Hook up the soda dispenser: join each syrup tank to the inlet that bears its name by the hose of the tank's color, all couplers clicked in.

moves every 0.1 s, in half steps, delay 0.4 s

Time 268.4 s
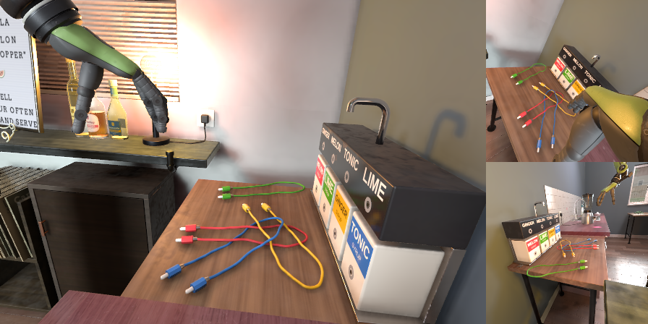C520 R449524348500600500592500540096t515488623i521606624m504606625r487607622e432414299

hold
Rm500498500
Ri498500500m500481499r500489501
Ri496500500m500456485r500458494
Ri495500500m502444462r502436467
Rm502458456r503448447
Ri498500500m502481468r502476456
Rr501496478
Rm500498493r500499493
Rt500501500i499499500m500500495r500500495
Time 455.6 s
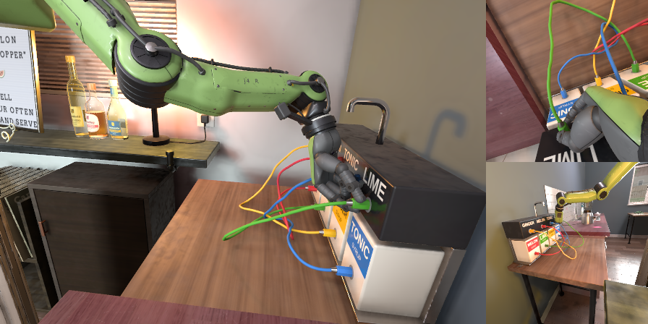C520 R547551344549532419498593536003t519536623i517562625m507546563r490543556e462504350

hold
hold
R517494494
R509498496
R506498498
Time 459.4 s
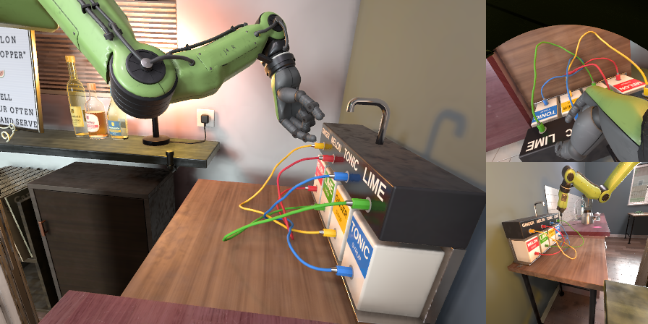C520 R530524370556536426500590544023t515521624i515573625m507543574r490540566e458508352

hold
hold
hold
hold
hold
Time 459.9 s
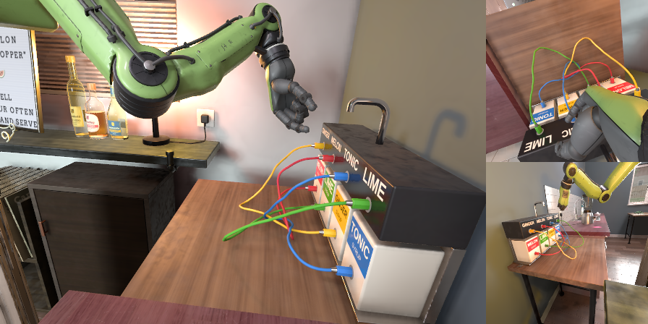C520 R529522372556537426499590544023t515521624i515573625m507543574r490540566e458509353

hold
hold
hold
hold
hold
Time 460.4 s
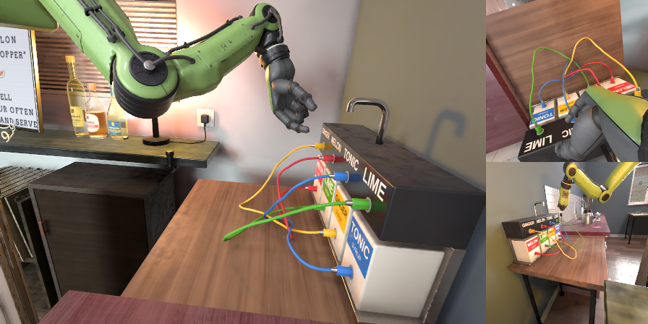C520 R529522372556537426499590544023t515521624i515573625m507543574r490540566e458509353

hold
hold
hold
hold
hold
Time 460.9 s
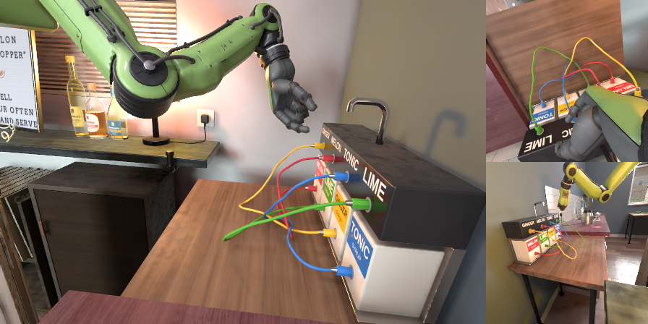C520 R529522372556537426499590544023t515521624i515573625m507543574r490540566e458509353

done
